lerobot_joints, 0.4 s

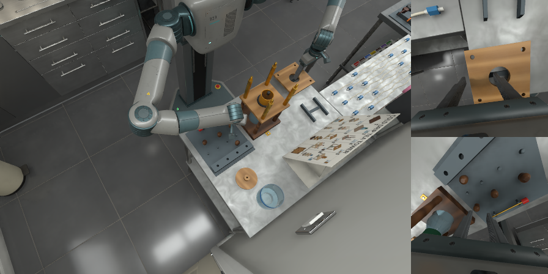R joints 90 47 -103 119 -78 70 -67, 456 -160 879, -24 24 -94, -70 -71 0, 42. L joints 90 75 -110 130 -104 75 -124, 418 396 832, 1 0 -100, -1 -100 0, 82. Torso joints 684. Base. Camera 805 -566 1901, -31 23 -92, 56 83 2
{"right_j1.pos": 90.0, "right_j2.pos": 46.6, "right_j3.pos": -102.7, "right_j4.pos": 119.1, "right_j5.pos": -77.9, "right_j6.pos": 70.0, "right_j7.pos": -67.1, "right_grip.pos": 33, "left_j1.pos": 89.6, "left_j2.pos": 75.5, "left_j3.pos": -109.6, "left_j4.pos": 130.0, "left_j5.pos": -103.7, "left_j6.pos": 74.7, "left_j7.pos": -124.1, "left_grip.pos": 64, "t1.pos": 683.9, "forward.pos": 0.0, "left.pos": 0.0, "turn_left.pos": 0.0}

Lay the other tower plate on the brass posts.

{"right_j1.pos": 90.0, "right_j2.pos": 46.6, "right_j3.pos": -102.7, "right_j4.pos": 119.1, "right_j5.pos": -77.9, "right_j6.pos": 70.1, "right_j7.pos": -67.1, "right_grip.pos": 33, "left_j1.pos": 89.6, "left_j2.pos": 75.4, "left_j3.pos": -109.5, "left_j4.pos": 129.9, "left_j5.pos": -103.6, "left_j6.pos": 74.8, "left_j7.pos": -124.1, "left_grip.pos": 35, "t1.pos": 683.9, "forward.pos": 0.0, "left.pos": 0.0, "turn_left.pos": 0.0}
